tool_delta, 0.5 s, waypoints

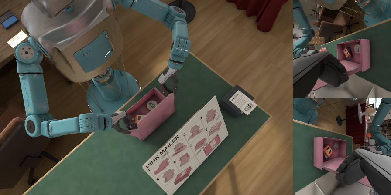R -157 957 239, 48 79 -39, 39 21 90, 1, tips 15 33 123, 21 47 124, 4 52 125. L 38 958 411, 34 78 -52, 94 -23 26, 1, tips 16 -36 123, 21 -51 123, 5 -53 123. Base. Camera 1949, -8 92 37, 100 9 0

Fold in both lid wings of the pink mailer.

R499521498499502545499t503514496i499491496m500498500 L499479497502503454499t501489497i500506499m500505499 B500500500
